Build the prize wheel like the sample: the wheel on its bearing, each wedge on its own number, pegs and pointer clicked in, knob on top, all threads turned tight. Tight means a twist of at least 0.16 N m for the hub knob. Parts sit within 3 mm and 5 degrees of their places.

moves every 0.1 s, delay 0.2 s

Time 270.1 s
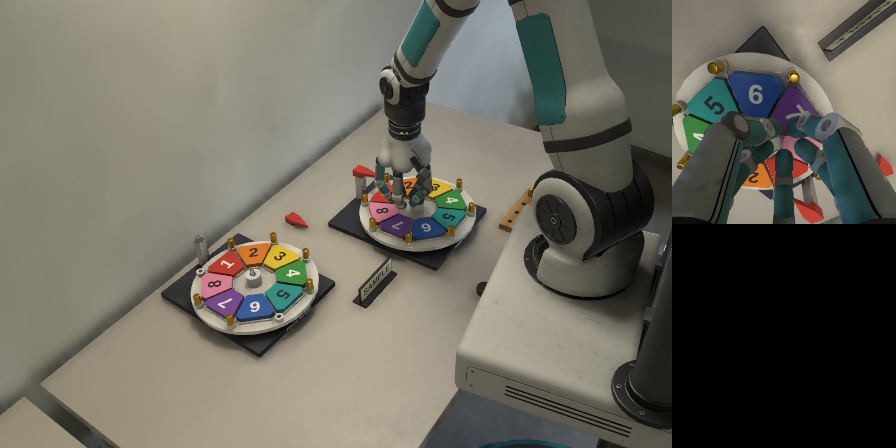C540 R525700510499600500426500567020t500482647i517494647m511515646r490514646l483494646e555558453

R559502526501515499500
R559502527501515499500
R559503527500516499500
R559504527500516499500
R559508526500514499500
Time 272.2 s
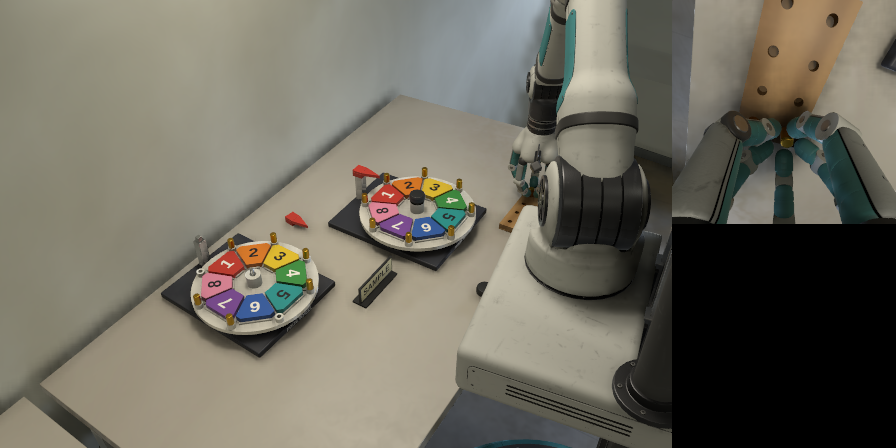C540 R591721537500600500469500595020t500482647i517494647m511515646r490514646l482494646e582575478

hold
R499499500t500503500i497501500m498498500r502498500l503501500
Rt500505500i495502500m497497500r503496500l504502500
R499499499500501500500t500505500m497497500l504502500
Rt500505500i495502500m497496500r503496500l505502500
Rt500505500i495502500m497496500r503496500l505501500
Rt500500499i499500500m497496500r500499500l505501500
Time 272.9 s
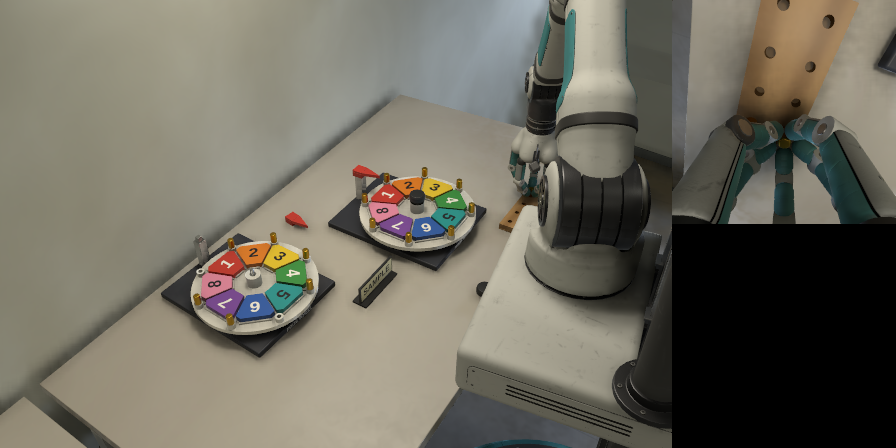C540 R590721537500600500470500595012t500486647i514496647m509512647r492511647l486496647e581575478

Rt500502499i497501499m499498499r502497499l502500499
Rt500512493i484505490m491488490r509487490l514505490
Rt500521487i473509479m484478480r517477480l525509480
R500499499t500526482i466511471m480472472r521472471l532511472
R500493499501499500500m481473473r520473472l531510473
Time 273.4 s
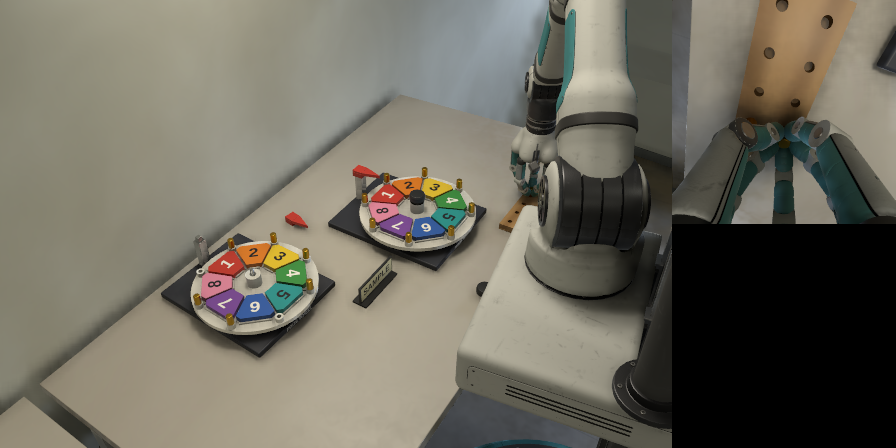C540 R590721537500600500470500595008t500488647i512497647m507510646r493509647l489496646e581575478

R499487499t500524483i468510473l531510474
R499484499
R498482497
R490474491
R479467484
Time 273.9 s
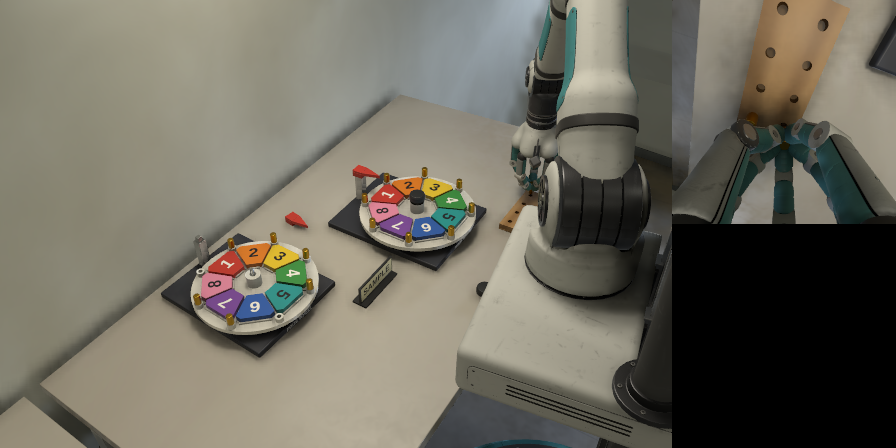C540 R590716536500600500469499595006t500489646i511497646m506510646r493509646l490497646e581571474

R466470475500502500500
R456478468500504500500
R451487464499505500500
R450493464499506500500
R450498464500507501500
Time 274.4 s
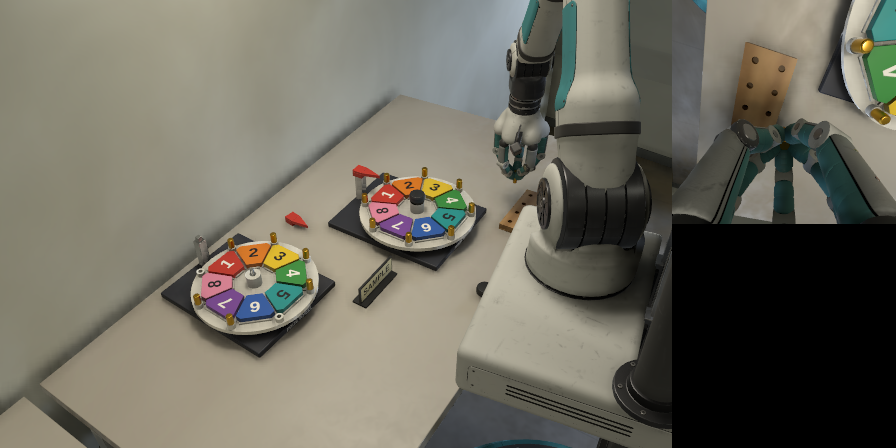C540 R573702525500600501473499596006t500489646i511497646m506510646r493509646l490497646e571559459

R450500463500507501500
R450500463499507501500
R449499464499507501500i468509473m482473474r521473473l530511475
R449500464500507501500
R449500464500507501500
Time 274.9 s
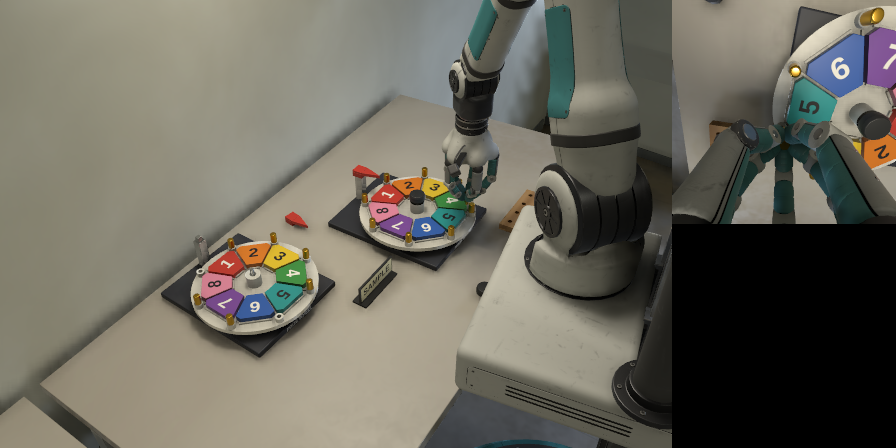C540 R544701506500600500485500599006t500489646i511497646m506510646r493509646l490497646e560555448

R449500464499507501500
R450500464499507501500
R450500464499507501500
R449500464500507501500
R449500464500507501500
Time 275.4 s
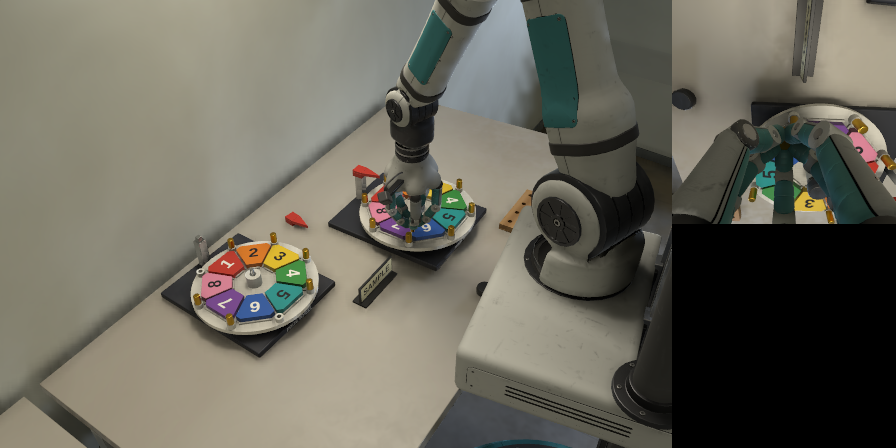C540 R515701487500600501499499600006t500489646i511497646m506509646r494509646l490497646e550554441

R449500464499507501500
R449500464499507501500
R449500464499507501500
R449501464499507501500
R450501465500506501500
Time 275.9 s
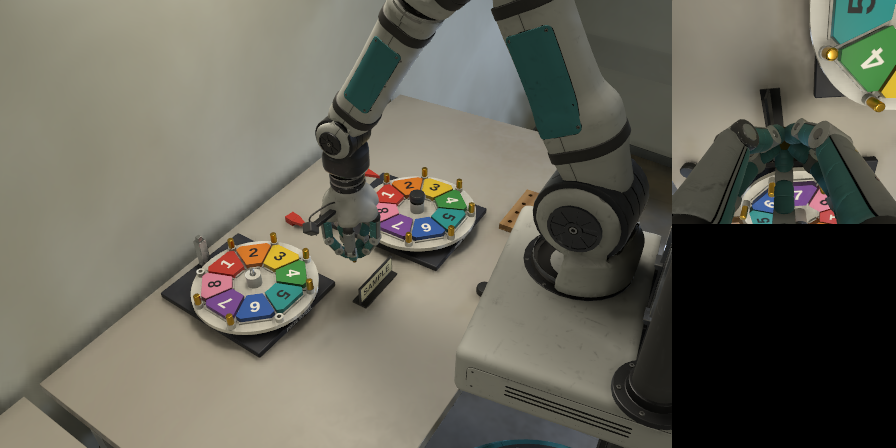C540 R487701468501600501512499599006t500489646i511497646m506509646r494509646l490497646e537557435

R452503466500504501500
R456505469499502501500
R469507478
R483507488
R493504496
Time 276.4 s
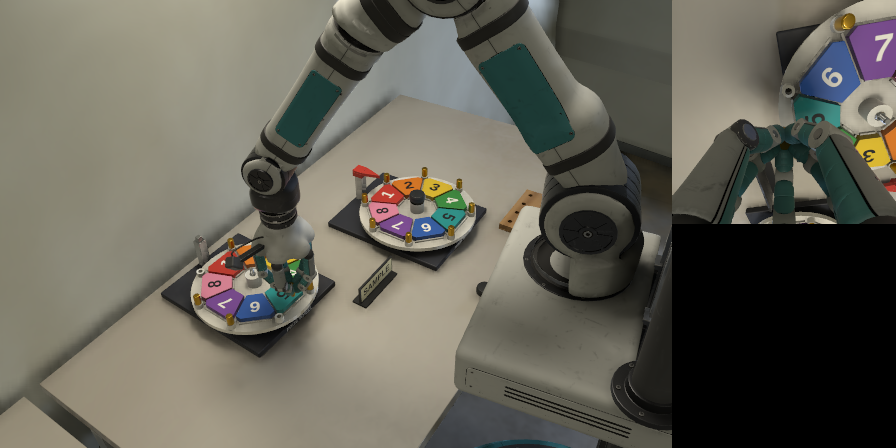C540 R460703450500600501520499598006t500489646i511497646m506509646r494509646l490497646e523564430

hold
hold
hold
R501500500
hold
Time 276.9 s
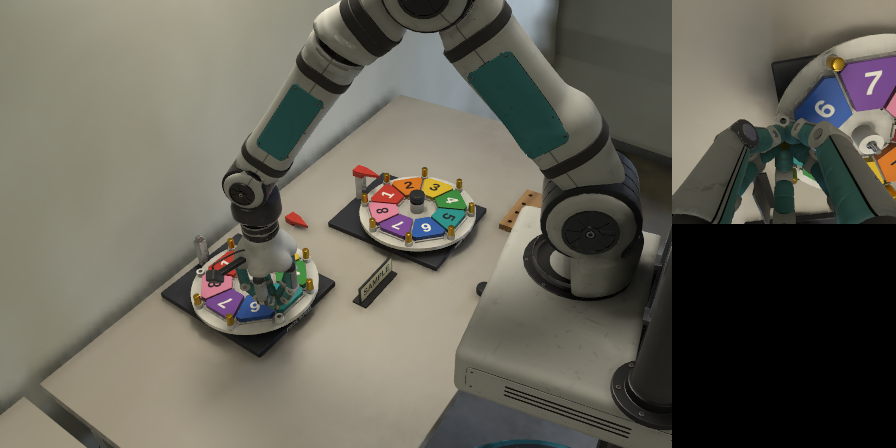C540 R457705448500600500520500598006t500489646i511497646m506509646r494509646l490497646e521565430

R502505501
R503509501
R502510501
R502508501
R502506501
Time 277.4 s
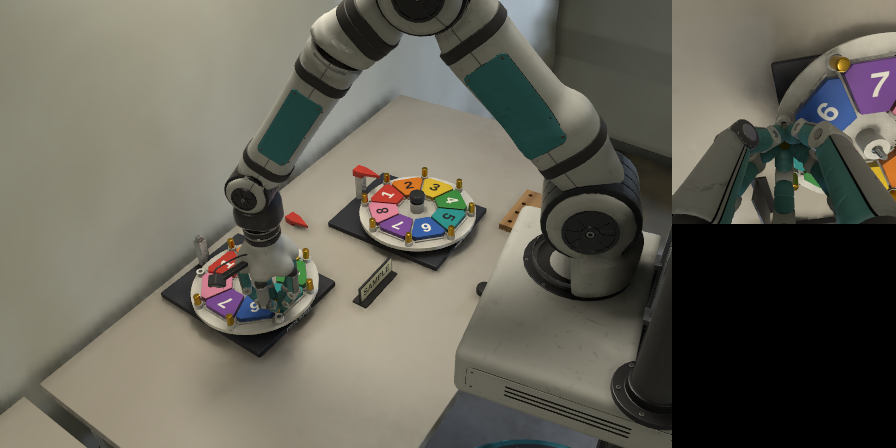C540 R457708448500600500520500598006t500489646i511497646m506509646r494509646l490497646e519566430

R501504500
R501503500
R501503500
hold
hold
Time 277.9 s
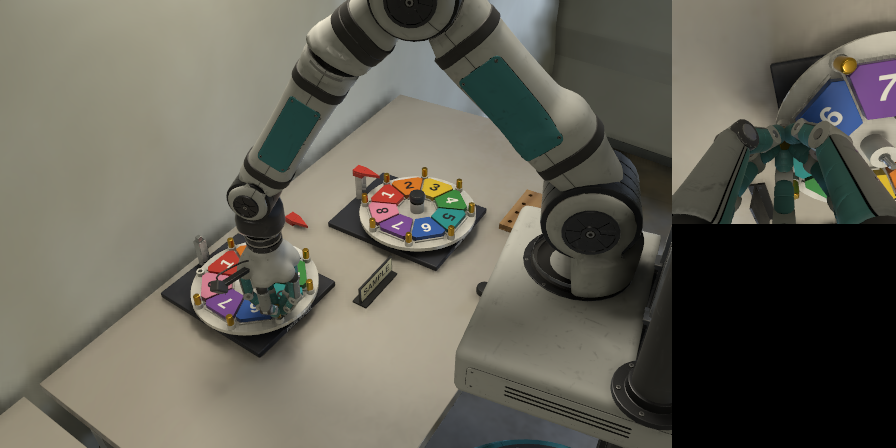C540 R457711448500600500520500598006t500489646i511497646m506509646r494509646l490497646e518568431

hold
R502505500
R502509500
R502511500
R502513500
R503514500i468510473m481473474r520473473l531510474
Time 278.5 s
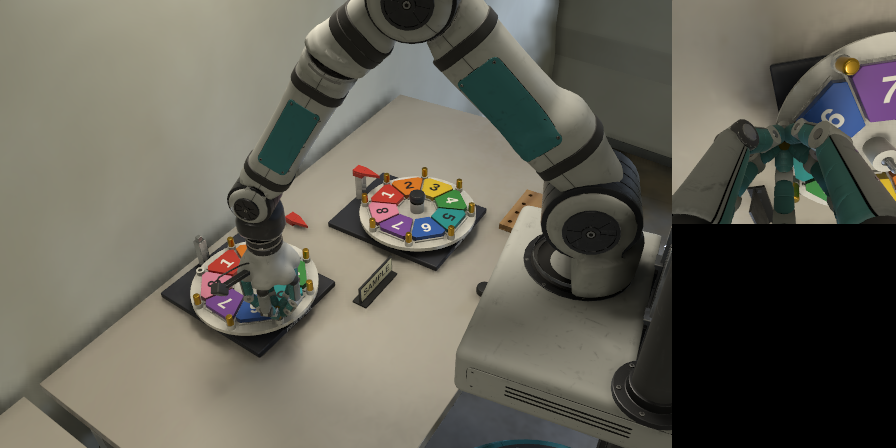C540 R457712448500600500520500598006t500490646i511497646m506509646r494509646l490497645e517569431

R503512500
hold
hold
R502508500
R502504501
R502500501
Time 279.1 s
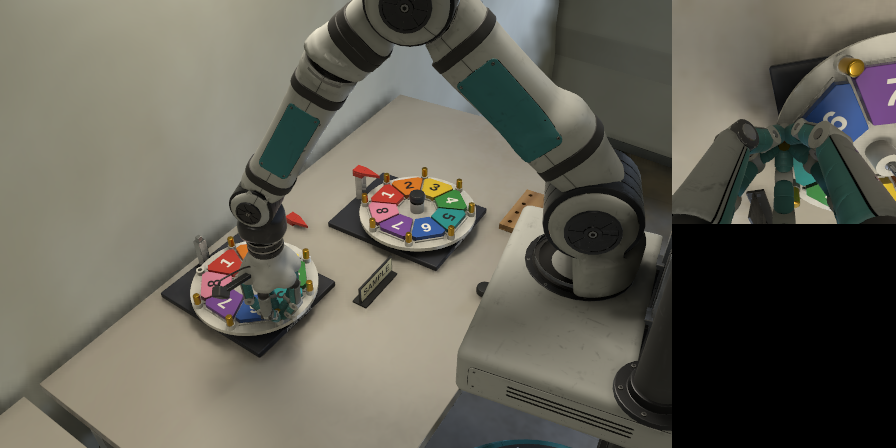C540 R457713448499600501520500598006t500490646i510497646m506509645r493509646l490497646e516569431

R502498501
R502497501500501500500
hold
hold
hold
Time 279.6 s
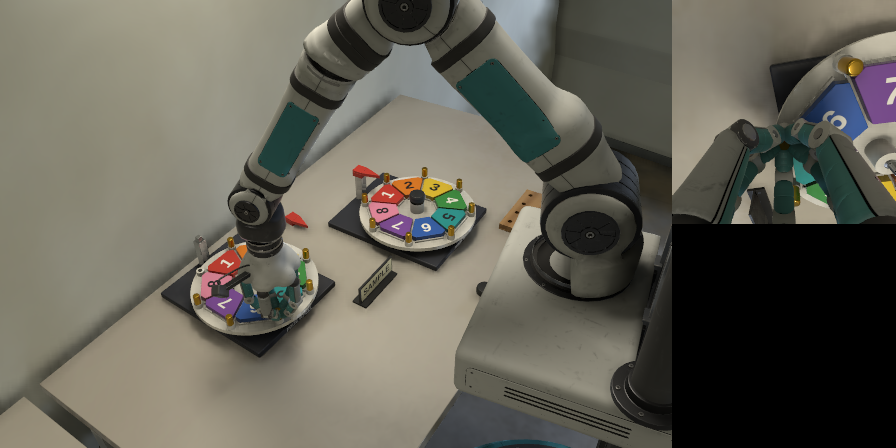C540 R457713448500600501520500598006t500489646i511497646m506509646r493509646l490497646e517568431

hold
hold
R502500501
R503500501
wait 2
Rt500518488i474508481m485479482r516478481l524508482
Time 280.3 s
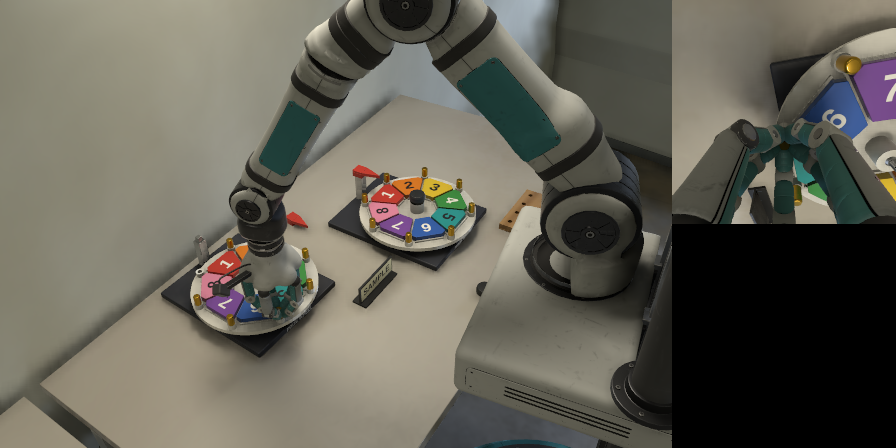C540 R458713448500600500520500598006t500489646i511497646m506509646r494509646l490497646e517568431

Rt500506497i491503495m494492495r506492495l509503495
R501500501500501500500t500499500i500500499m501500500r500501500l499500500
Ri500500499
Rt500500499i500500499m500500499r500500499l500500499
Rt500500499i500500499m500500499r500500499l500500499
Rt500498499i502500499m501502499r499502499l498499499
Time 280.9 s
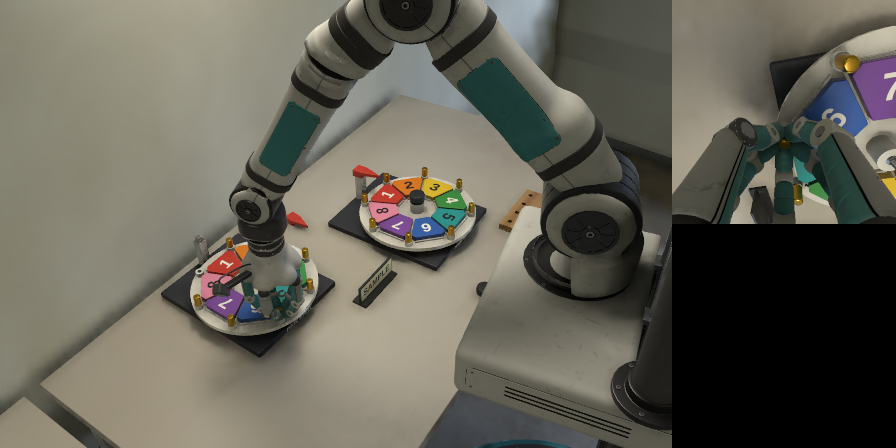C540 R458713448500600500521500598010t500487647i513496647m508511646r492511647l487496646e517568431

R501498500t500495500i505498500m503505500r497504500l495498500
R501493500t500494500i506498500m504505500r496505500l494498500
R502486500500499500500t500496501i504498501m503503501r498503501l497499501
R503484501i501499501m501501501
R507485504l500500501
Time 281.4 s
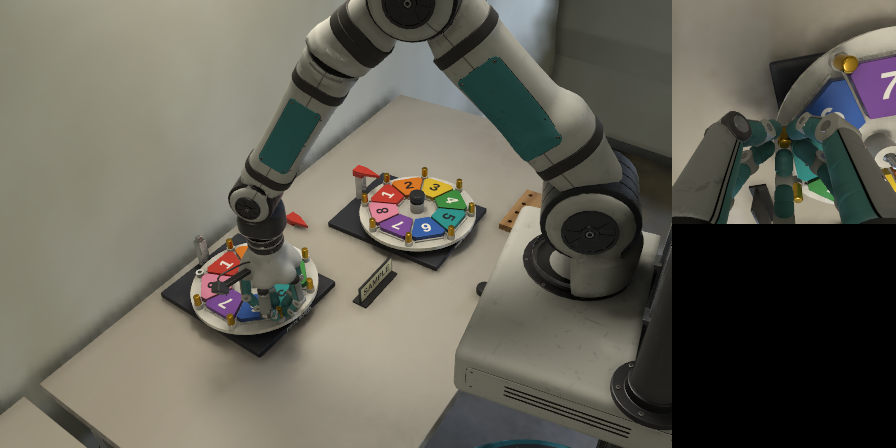C540 R458710448500600501521500598021t500481646i518494646m511515646r489515646l483494646e519567431

R521487513
R536486523
R547489531
R553494534
R555497534
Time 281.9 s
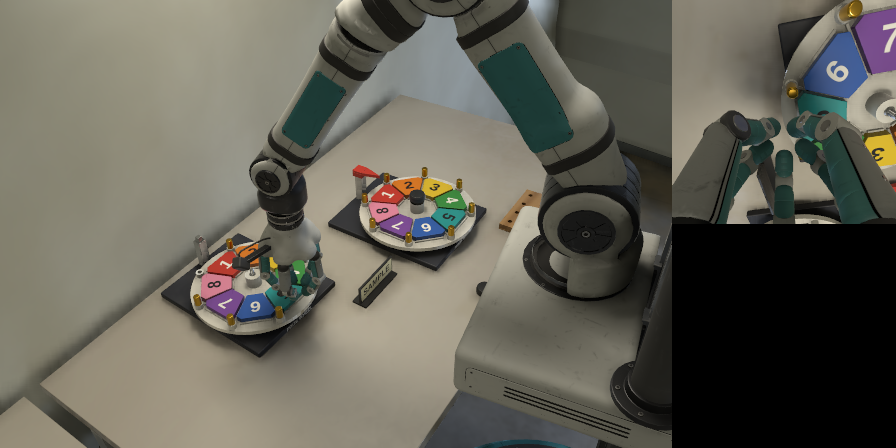C540 R472703457499600500521500598022t500481647i518494647m511515647r489515647l482494647e531560433

R555499535
R555500535
R555500535
R556500535
R556500535
